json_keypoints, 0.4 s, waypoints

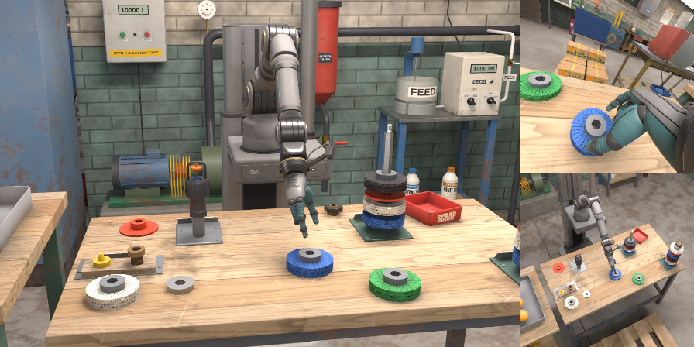R 645 18 86, 18 33 -93, 86 -51 -1, 42, tips 13 2 105, 13 76 106, 5 37 62. Base. Camera 1749 -235 559, -95 13 -30, 13 99 0
{"arm": {"points": [622.9, -21.6, 197.6, 618.1, 33.2, 86.6, 671.2, 2.1, 86.0], "thumb": [12.9, 2.2, 104.6], "index": [12.6, 76.1, 105.8], "middle": [5.2, 36.7, 62.3]}, "base": [0.0, 0.0, 0.000]}

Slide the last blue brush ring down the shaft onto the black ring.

{"arm": {"points": [642.6, -24.7, 189.4, 641.2, 28.2, 77.3, 692.8, -5.8, 77.7], "thumb": [12.9, 2.3, 104.6], "index": [12.5, 76.3, 105.8], "middle": [5.2, 36.2, 62.2]}}
